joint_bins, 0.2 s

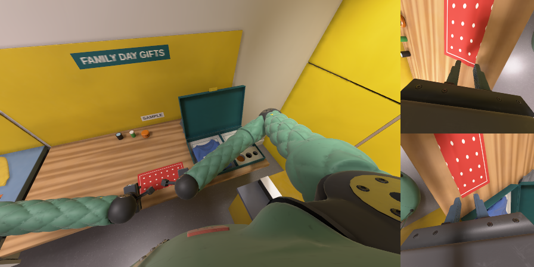R joints 62 32 -110 140 18 -100 25, 432 -32 59, 53 0 -85, 84 -7 53, 30. L joints 67 55 -120 144 7 -84 13, 439 194 41, 56 0 -83, -83 5 -56, 30. Torso joints 767. Base. Head -18 48. Camera 136 -22 724, 63 -21 -75, -31 -95 0

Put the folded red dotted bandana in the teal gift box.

126 130 140 128 145 130 135 70 142 128 131 126 162 138 112 76 127 128 128 128 128 128
